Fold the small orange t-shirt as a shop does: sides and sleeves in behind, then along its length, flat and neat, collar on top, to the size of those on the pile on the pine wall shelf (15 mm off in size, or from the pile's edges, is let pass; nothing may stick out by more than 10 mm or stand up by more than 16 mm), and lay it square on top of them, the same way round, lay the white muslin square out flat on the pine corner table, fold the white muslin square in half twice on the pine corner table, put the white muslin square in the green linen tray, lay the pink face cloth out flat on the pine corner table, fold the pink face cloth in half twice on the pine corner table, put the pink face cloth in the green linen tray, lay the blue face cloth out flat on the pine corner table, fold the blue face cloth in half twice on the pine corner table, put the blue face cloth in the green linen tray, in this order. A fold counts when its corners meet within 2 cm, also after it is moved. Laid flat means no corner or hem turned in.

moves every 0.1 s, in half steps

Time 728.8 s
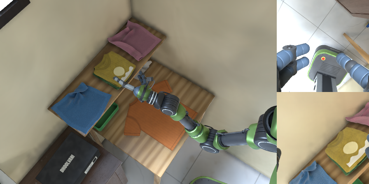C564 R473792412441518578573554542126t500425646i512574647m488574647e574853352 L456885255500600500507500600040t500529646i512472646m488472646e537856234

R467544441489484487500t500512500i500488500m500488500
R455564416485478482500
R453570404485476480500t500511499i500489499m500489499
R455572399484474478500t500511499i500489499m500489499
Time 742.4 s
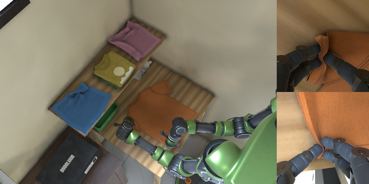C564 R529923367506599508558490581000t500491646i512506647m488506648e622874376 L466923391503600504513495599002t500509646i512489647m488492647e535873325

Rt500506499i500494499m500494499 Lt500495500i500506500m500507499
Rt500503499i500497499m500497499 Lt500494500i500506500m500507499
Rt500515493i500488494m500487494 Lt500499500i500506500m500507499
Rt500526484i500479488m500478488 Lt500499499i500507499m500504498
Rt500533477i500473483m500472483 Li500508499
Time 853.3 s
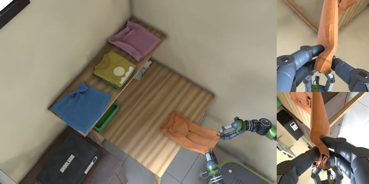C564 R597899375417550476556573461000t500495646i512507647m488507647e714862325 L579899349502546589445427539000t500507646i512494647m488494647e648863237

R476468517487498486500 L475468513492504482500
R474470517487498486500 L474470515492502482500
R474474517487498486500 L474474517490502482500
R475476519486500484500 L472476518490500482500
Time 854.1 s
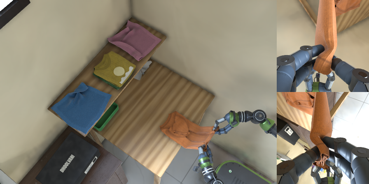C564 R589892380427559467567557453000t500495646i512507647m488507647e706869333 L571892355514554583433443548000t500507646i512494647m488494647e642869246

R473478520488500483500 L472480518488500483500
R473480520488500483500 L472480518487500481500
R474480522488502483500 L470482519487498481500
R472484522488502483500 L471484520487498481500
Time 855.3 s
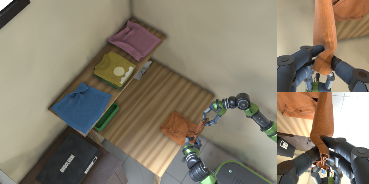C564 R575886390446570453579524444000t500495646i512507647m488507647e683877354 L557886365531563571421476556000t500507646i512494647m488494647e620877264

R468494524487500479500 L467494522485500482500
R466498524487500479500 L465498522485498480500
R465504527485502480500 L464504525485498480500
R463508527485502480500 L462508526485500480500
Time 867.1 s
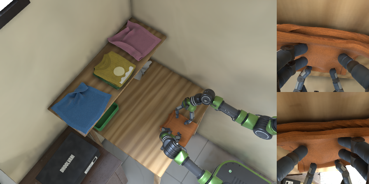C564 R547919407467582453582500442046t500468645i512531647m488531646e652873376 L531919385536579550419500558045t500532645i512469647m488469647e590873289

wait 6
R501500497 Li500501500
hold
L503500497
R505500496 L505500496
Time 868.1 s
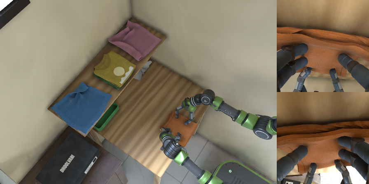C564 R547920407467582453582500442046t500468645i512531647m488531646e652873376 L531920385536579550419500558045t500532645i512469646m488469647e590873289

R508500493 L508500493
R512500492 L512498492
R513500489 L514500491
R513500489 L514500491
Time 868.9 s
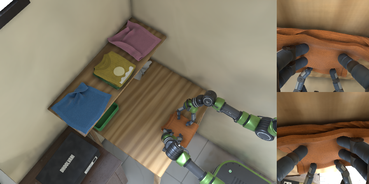C564 R549920405467582453582500442045t500468645i512529646m488531646e655874374 L534920383536579550419500558045t500532645i512471647m488469647e593874287

Ri500503500 Li500498500
Ri500503501
Li500498500
L500500500i500498500
R496500501 L495500504i500498500
R491500505 L490500508i500498500
R486500509 L486498509
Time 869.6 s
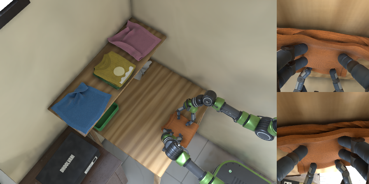C564 R549920405467582453582500442046t500468645i512531647m488531646e654874374 L533920384536579550419500558046t500532645i512469647m488469647e592874288

R484500510 L485498511
R485500511 L485498511
R485498511i500501500 L485500511i500501500
R485498511t500503499i500496499m500497499 L484498510
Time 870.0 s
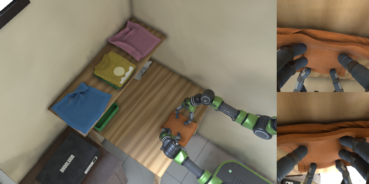C564 R546920407467582453582500442047t500468645i512533647m488531646e651873376 L531920386536579550419500558046t500532645i512467647m488469647e590873290

R484500510t500507499i500493499m500495499 L484498510i500502500
R484500510t500509498i500491498m500493499 L484500510
R484500510t500506499 L485500511i500502500
R485498511t500503500i500496500 L485500511i500502500
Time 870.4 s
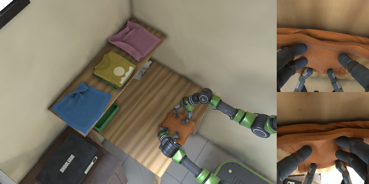C564 R544920409467582453582500442034t500476644i512527646m488525646e649872378 L528920387536579550419500558046t500532645i512468647m488469647e587872292

R485498511t500500501 L485498511i500502500
R485498511m500500501 L484498510
R485498511t500499501 L484498510i500502500
R485500511 L484498510
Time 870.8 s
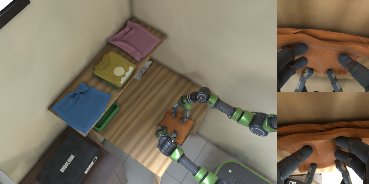C564 R541920411467582453582500442033t500475645i512526646m488525646e646871379 L526920389536579550419500558045t500532645i512469647m488469647e585871294

R485500511 L485500511
R485498511 L487500511i500502499
R484498510 L485498511
R484500510 L485500511
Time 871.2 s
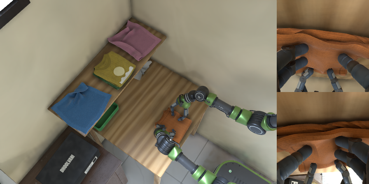C564 R538920413467582453582500442034t500475645i512526646m488525646e644869381 L523920391536579550419500558045t500532645i512470646m488469647e583870296

R484500510 L484498510
R484498510 L484498510i500500501
R485498511 L484498510
R487500511t500499500 L487500511
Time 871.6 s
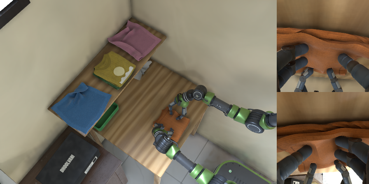C564 R536920414467582453582500442034t500475645i512526646m488525646e641868383 L521920393536579550419500558045t500532645i512470647m488469647e580868298

R487498511 L489500510
L492498507
Li500500499
hold
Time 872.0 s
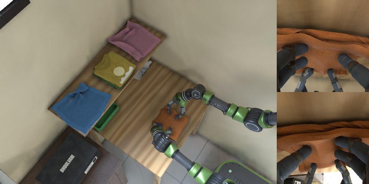C564 R534920416467582453582500442034t500474645i512526646m488525646e639867384 L519920394536579550419500558045t500532645i512470647m488469647e578867299

hold
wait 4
R501486497t500499501i500501501m500502501 L501486497t500507500i500493500m500493500
R501472497t500488502i500511502m500512502 L501472497t500515500i500483500m500485500
R501460497t500474501i500525501m500526501 L502460499i500481500
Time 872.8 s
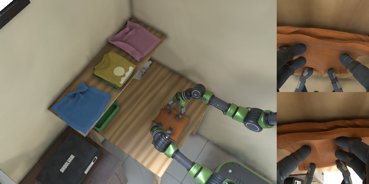C564 R534919416467582453582500442039t500472646i512528647m488527647e639867384 L519918394536579550419500558056t500537645i512464646m488464647e578867299

R501454497t500469499i500530499m500531499 L502454499i500488500
R503448497 L504448499i500497500
R504444499 L503442497
R504438499 L503438497i500502500
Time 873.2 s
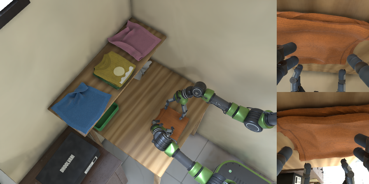C564 R534911416467582453582500442097t500442645i512556646m488556647e640867384 L519911394536579550419500558075t500546645i512453646m488455647e579867299

R504440499i500502500 L503438497
R503454497 L503454497
hold
R501488497
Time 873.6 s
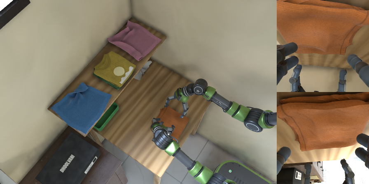C564 R534904415467582453582500442100t500441645i512558646m488558646e639867384 L519903394536579550419500558075t500547645i512454646m488455647e579867299

hold
hold
L502498499
L503498497
L511494483506500504500
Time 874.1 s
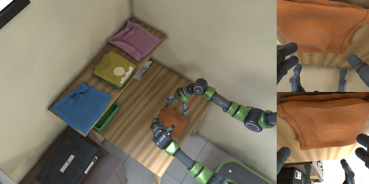C564 R534903415467582453582500442100t500441645i512558646m488558646e639867384 L519903394536579550419500558075t500547645i512454646m488455647e579867299

L523490467514500510500
L530486452519500513500
L534484446522502516500
L536482443522502516500
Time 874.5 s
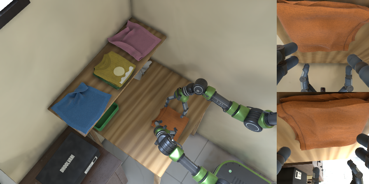C564 R534903415467582453582500442100t500441645i512558646m488558646e639867384 L523901388531576556419491558075t500547645i512454646m488455647e586872292

L536484443522502516500
R502498499 L536484443522502516500
L536486443522502516500
L538486445522502516500
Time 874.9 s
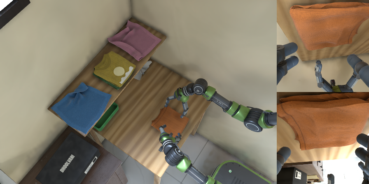C564 R534903415467582453582500442100t500441645i512558646m488558646e639867384 L528899380525572565421477557075t500547645i512454646m488455647e596876282

L540488444522502516500
L543490445521502518500
L547494446522502520500
L552496447520502523500
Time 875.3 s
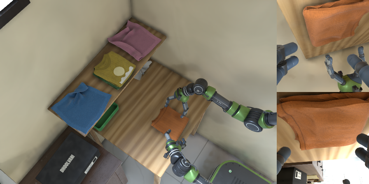C564 R534903415467582453582500442100t500441645i512558646m488558646e639867384 L534897371519566573425463554075t500547645i512454646m488455647e608878273

L555498445521502525500
L558500447521502525500
L558500447521502525500
L558500447521500525500
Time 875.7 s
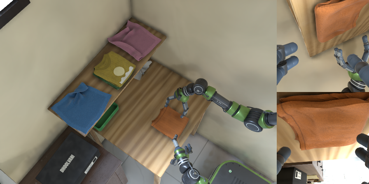C564 R534903415467582453582500442100t500441645i512558646m488558646e639867384 L542897363512560579431447550075t500547645i512454646m488455647e621877264

L557500445521500525500
L557502445521500525500
L555502445521502525500
L556504447521502525500
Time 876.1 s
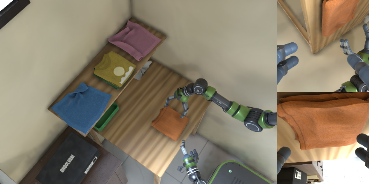C564 R534903415467582453582500442100t500441645i512558646m488558646e639867384 L550897356505553585438435544075t500547645i512454646m488455647e635874258

L555508450519500525500
L557516451520500527500
L555524452520498527500
L549524458517498524500
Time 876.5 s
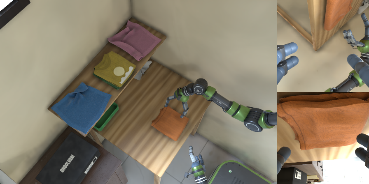C564 R534903415467582453582500442100t500441645i512558646m488558646e639867384 L560899347498543590450422536075t500547645i512454646m488455647e646870254

L532518470512496517500
hold
hold
hold
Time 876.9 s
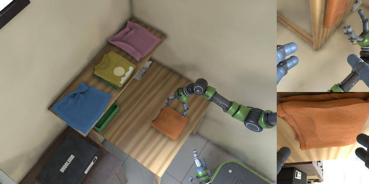C564 R534903415467582453582500442100t500441645i512558646m488558646e639867384 L563901344494538592455416531075t500547645i512454646m488455647e650868254

hold
hold
L522508503504500505500
L540518505506498513500
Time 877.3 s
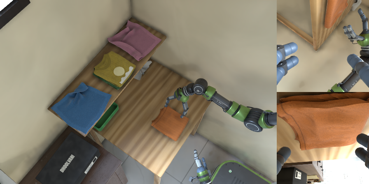C564 R534903415467582453582500442100t500441645i512558646m488558646e639867384 L565902344493537593456416530075t500547645i512454646m488455647e650868253

L558526508508496518500
L562530508512496521500
L563530506512496521500
L560532503512496521500
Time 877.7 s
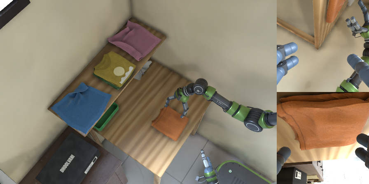C564 R534903415467582453582500442100t500441645i512558646m488558646e639867384 L574906346488530594465410525075t500547645i512454646m488455647e649866245

L556534496512496521500
L551536489513498521500
L547538484513498521500
L545538478515498520500
